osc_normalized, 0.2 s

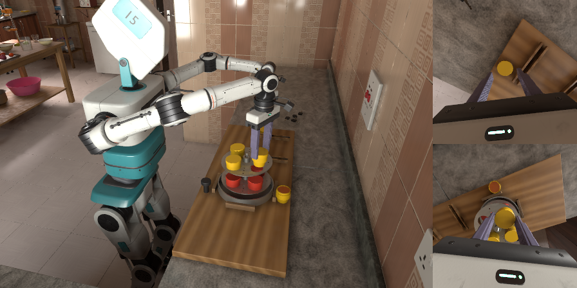R 567 -70 242, -1 1 -100, -48 -88 0, 57. L 528 482 106, 0 0 -100, 66 -75 0, 69. Base. Camera 652 -1007 832, -22 83 -51, 97 24 -1

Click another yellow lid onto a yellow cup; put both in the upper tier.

[-0.052, 0.032, -0.037, 0.006, 0.001, -0.001, 0.26, 0.000, 0.000, 0.000, 0.000, 0.000, 0.000, -0.08, 0.000, 0.000, 0.000]
